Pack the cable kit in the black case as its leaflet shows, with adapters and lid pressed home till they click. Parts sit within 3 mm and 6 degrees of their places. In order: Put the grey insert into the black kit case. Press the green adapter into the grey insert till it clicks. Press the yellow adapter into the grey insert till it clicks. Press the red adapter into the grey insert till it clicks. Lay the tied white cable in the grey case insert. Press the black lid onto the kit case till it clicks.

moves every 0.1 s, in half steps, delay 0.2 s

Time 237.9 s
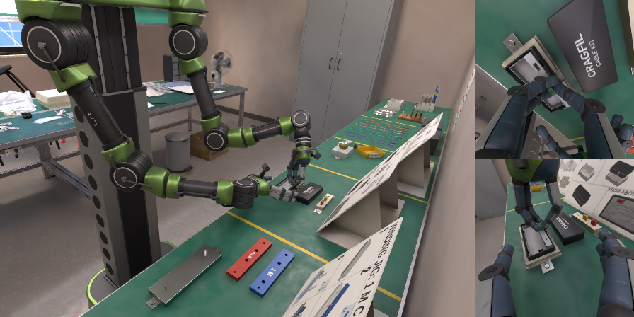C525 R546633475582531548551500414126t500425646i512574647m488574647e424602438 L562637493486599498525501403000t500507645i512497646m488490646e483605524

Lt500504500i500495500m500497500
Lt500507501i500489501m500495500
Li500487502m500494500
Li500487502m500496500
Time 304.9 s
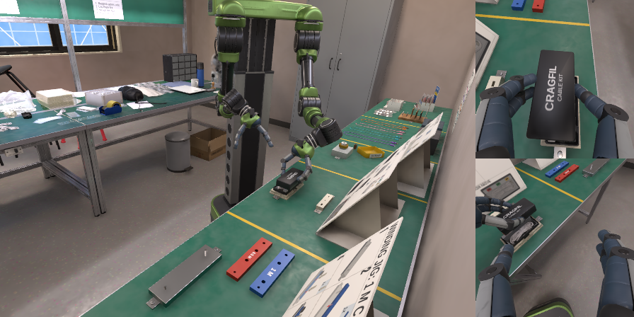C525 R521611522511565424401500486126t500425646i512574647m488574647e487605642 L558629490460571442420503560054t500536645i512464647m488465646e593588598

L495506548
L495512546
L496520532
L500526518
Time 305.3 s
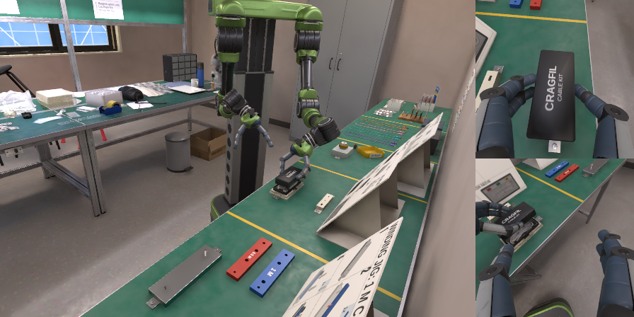C525 R521611522511565424401500486126t500425646i512574647m488574647e487605642 L557630496460571442420504560054t500536645i512464647m488465646e593592604

L501520506
hold
hold
hold
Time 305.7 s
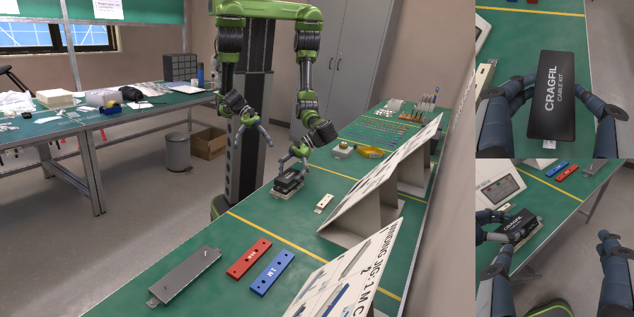C525 R521611521511565424401500486126t500425646i512574647m488574647e487605642 L557633498460570442420504560054t500536645i512464647m488465646e593594606

hold
L500500502
L500504502
L500506502
L500506502
L500506502
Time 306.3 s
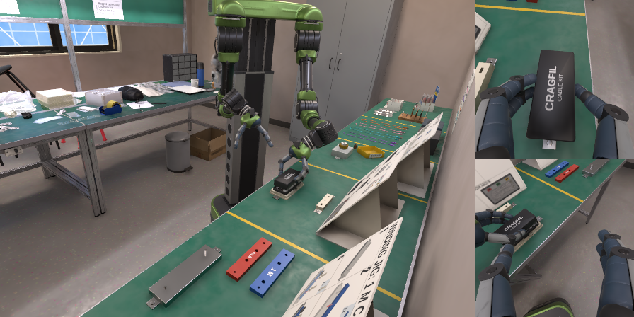C525 R521611522511565424401500486126t500425646i512574647m488574647e487605642 L557634498460571442420504560054t500536645i512464647m488465646e593594606

L501506502t500482497i500518496m500518495
L501506502
L501506502
L500506502
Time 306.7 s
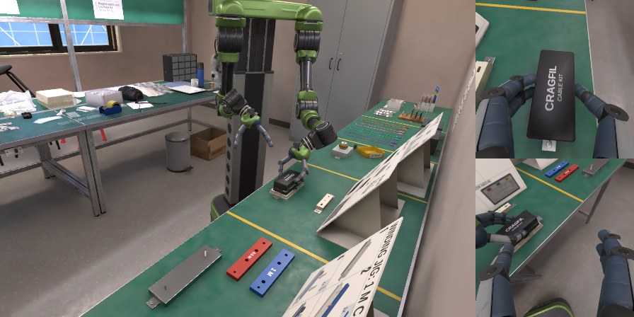C525 R521611522511565424401500486126t500425646i512574647m488574647e487605642 L557635498460570442420504560054t500536645i512465646m488466646e593594606

L500508502
L499508504
L499510504500500500500
L499512504
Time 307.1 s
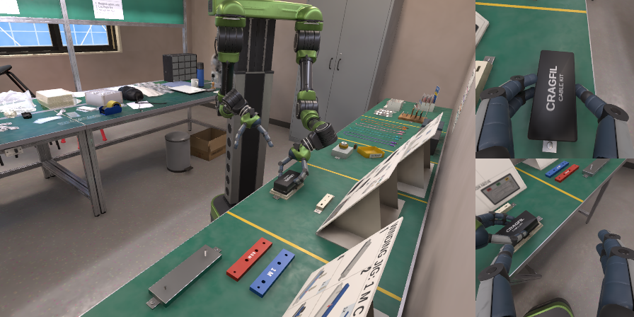C525 R521610522511565424401500486126t500425646i512574647m488574647e487605642 L557636498460570441420504560054t500537645i512465646m488466645e593594606

L499514504
L499518504
L499520504
L499522504
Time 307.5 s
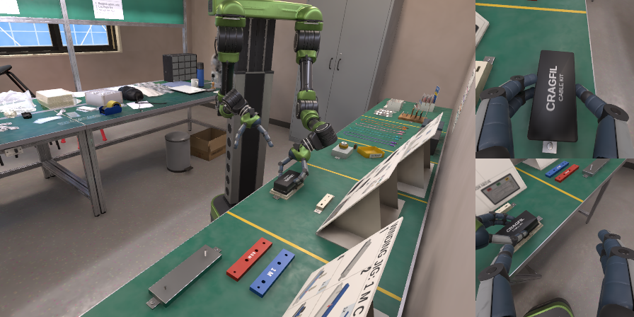C525 R521610522511565424401500486126t500425646i512574647m488574647e487605642 L557636498459570441420504560054t500537645i512465646m488466645e593594606

L499524504
L500500500500500500500t500479495i500515498m500515499
L500500502
hold
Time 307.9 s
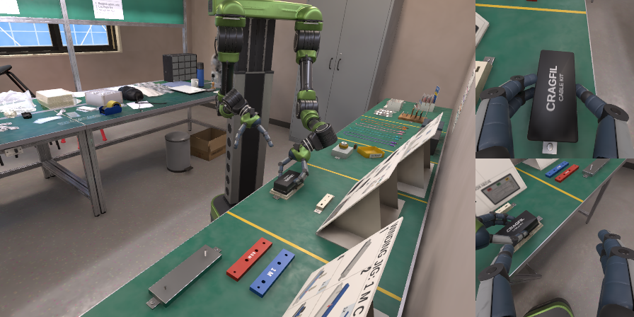C525 R521610522511565424401500486126t500425646i512574647m488574647e487605641 L557636498459569441420504560054t500537645i512466646m488466645e593594606

Li500517497m500517497
L499500504500500498500
hold
hold
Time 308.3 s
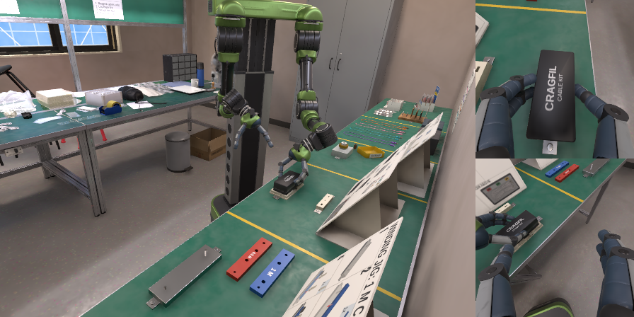C525 R521611521511565424401500486126t500425646i512574647m488574647e487605641 L557636498459569441420504560054t500536645i512464647m488465646e593594606

L499502504t500477494i500520495m500520495
L499504504t500476494i500521495m500521495
L501508504502500500500
L501510504
L501514504
L499516504
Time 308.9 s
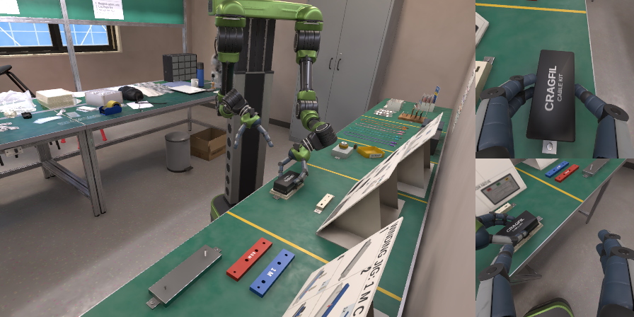C525 R521610522511565424401500486126t500425646i512574647m488574647e487605642 L557636498459570441420504560054t500535645i512465647m488465646e593594606

L499518504500500498500
L499520504
L501522504
L499522504
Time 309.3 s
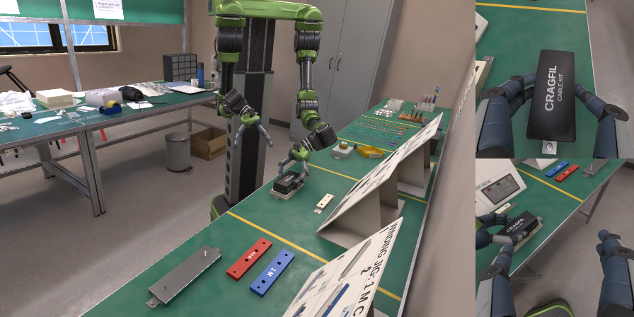C525 R521610522511565424401500486126t500425646i512574647m488574647e487605642 L557636498459570441420504560054t500535645i512465646m488465646e593594606

hold
L499522504
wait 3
L501516504
L501510504
L499504504
L499500504t500482496i500515498m500515498
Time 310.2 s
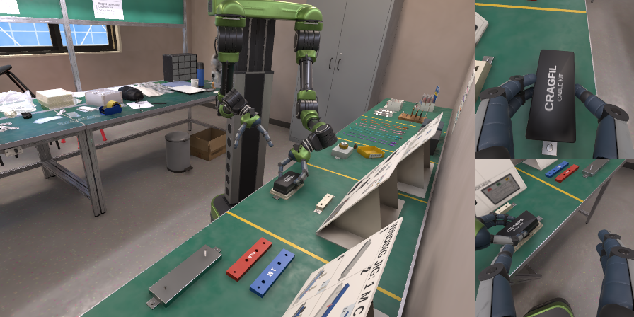C525 R521610522511565424401500486126t500425646i512574647m488574647e487605641 L557637498459569441420504560054t500535645i512464646m488465646e593594606

L499500504t500494499i500505499m500505499
Lt500501500i500499500m500499500
Lt500502500i500498500m500498500
Lt500503500i500497500m500497500
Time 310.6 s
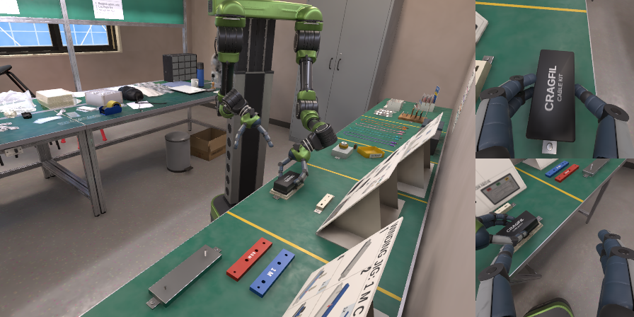C525 R521611521511565424401500486126t500425646i512574647m488574647e487605641 L557636498460570441420504560056t500536645i512463647m488464646e593594606

Lt500504500i500496500m500497500
Lt500506500i500495500m500494500
Lt500505501m500496500
Li500498500
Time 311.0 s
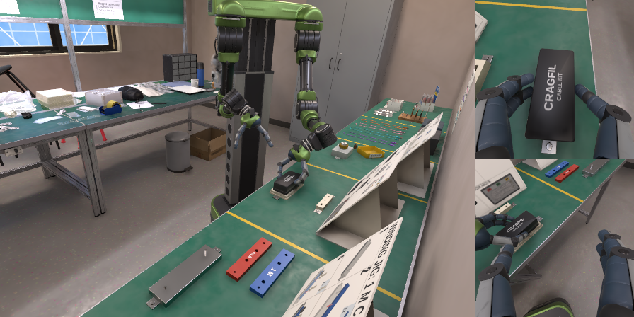C525 R521611522511565424401500486126t500425646i512574647m488574647e487605642 L557637498460570441420504560064t500541645i512459647m488460646e593594606

hold
L501494502t500504500i500496500m500496500
L505478505t500512500i500488500m500488500
L508456510t500512500i500488500m500488500
L512428519m500491500
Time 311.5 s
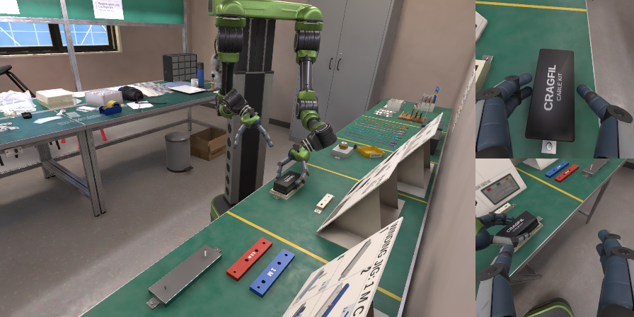C525 R521611522511565424401500486126t500425646i512574647m488574647e487605642 L557636498460570441420504560073t500546646i512455647m488456646e593594607

L516408527
L524398537
L532398547
L536404556
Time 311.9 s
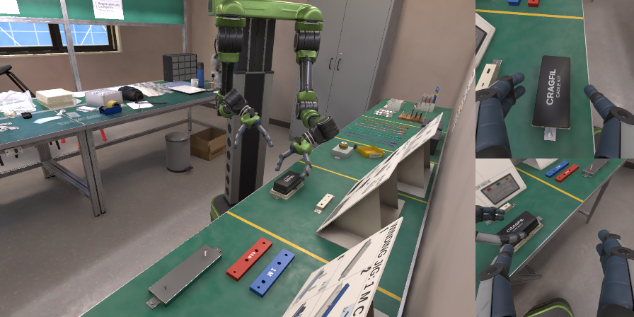C525 R521611522511565424401500486126t500425646i512574647m488574647e487605642 L559625501460570441420504560094t500556646i512445647m488445647e594596609

L538410556
L533426549
L526444539
L515466524
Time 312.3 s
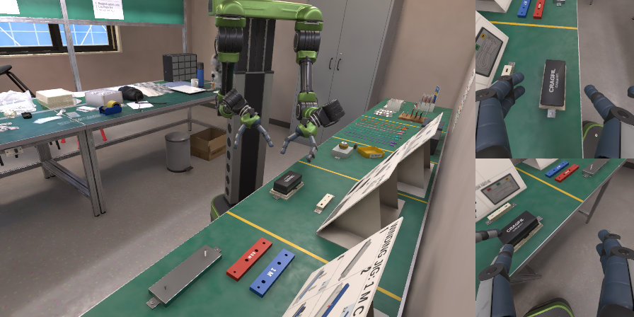C525 R521611522511565424401500486126t500425646i512574647m488574647e487605642 L565610509460570441420504560094t500556646i512445647m488445647e596598613

hold
hold
hold
hold
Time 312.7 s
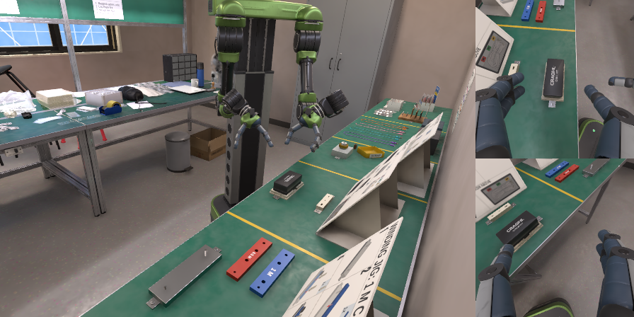C525 R521611522511565424401500486126t500425646i512574647m488574647e487605642 L567604513460570441420504560094t500556646i512445647m488445647e596598614

hold
hold
hold
hold
